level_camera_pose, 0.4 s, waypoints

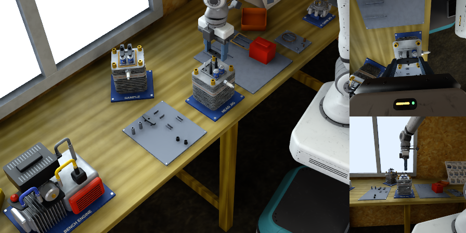R 71 1043 1220, 0 100 0, 70 0 -71, 59. Base. Camera 1247, -4 74 67, 100 6 0
R518761555500600500570500429059 B500500500

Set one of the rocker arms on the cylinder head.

R518762555500600500570500429053
